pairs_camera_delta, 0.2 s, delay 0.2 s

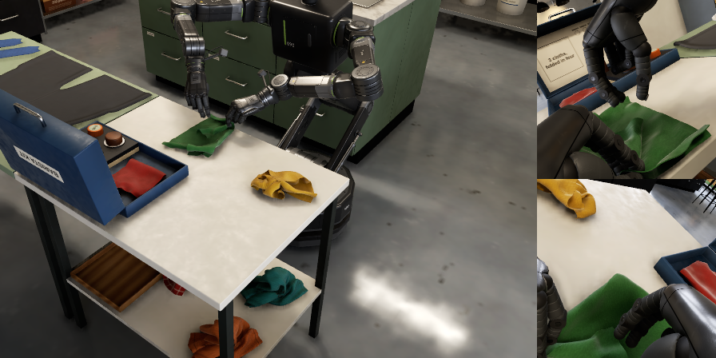R -216 -236 1869, 14 80 58, -1 59 -81, 24, tips 15 27 124, 24 67 126, 6 67 126, -10 40 66, -22 39 60. L -135 -203 1916, -52 66 54, 73 1 69, 0, tips 17 -40 125, 24 -51 126, 6 -51 126, -10 -43 55, -22 -42 51. Base. Camera 1044, 3 -79 -61

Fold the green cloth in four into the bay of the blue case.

R: position x=+2 y=+27 z=-29 rotation rx=+1.7 ry=-1.9 rz=-1.7 grip=-1 thumb thumb_x=+0 thumb_y=+0 thumb_z=+0 index index_x=+0 index_y=+0 index_z=+0 middle middle_x=+0 middle_y=+0 middle_z=+0 ring ring_x=+0 ring_y=+0 ring_z=-1 little little_x=+0 little_y=+0 little_z=+0 | L: position x=+0 y=+0 z=+0 thumb thumb_x=-1 thumb_y=-12 thumb_z=-4 index index_x=-3 index_y=+8 index_z=-3 middle middle_x=+0 middle_y=+5 middle_z=-3 ring ring_x=+0 ring_y=+0 ring_z=+0 little little_x=+1 little_y=+1 little_z=+1
